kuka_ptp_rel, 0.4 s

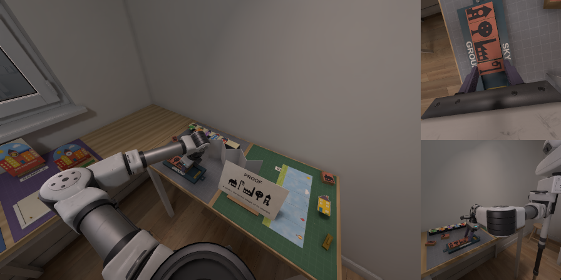R joints -58 93 96 121 113 92 -113, 714 53 37, 26 30 -92, 76 -65 0, 55. Torso joints 594. Base. Camera 254 -10 593, 75 -9 -65, -11 -99 0

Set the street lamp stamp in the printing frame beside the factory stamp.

PTP_REL {A1 0.01, A2 -0.32, A3 0.64, A4 -0.70, A5 0.59, A6 -0.61, A7 0.45}
GRIP(45.3)
